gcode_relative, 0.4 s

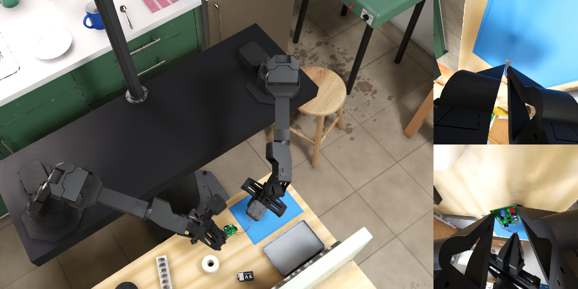R 466 -45 42, 19 50 -84, -95 -11 -28, 34. L 457 74 36, -7 -45 -89, 91 33 -24, 5. Camera 821 -232 1362, -42 23 -88, 55 83 -4

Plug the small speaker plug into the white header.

T1 G91 G1 X0.0 Y0.0 Z0.0 A0.0 B0.0 C0.0 S29.3
T2 G91 G1 X-9.7 Y3.4 Z3.3 A-8.3 B-5.0 C-13.6 S0.2
